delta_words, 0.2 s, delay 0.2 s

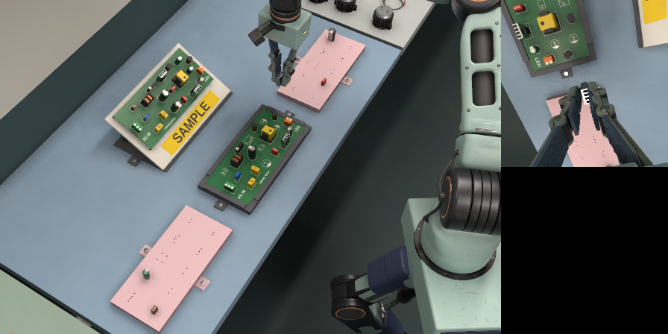R 70 1051 1019, 0 100 1, -85 -1 53, 13. Base. Camera 1158, 0 81 59, 100 0 0

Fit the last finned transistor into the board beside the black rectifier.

R left 59 down 3 near 92 tipaway 0 close 6 B500500500
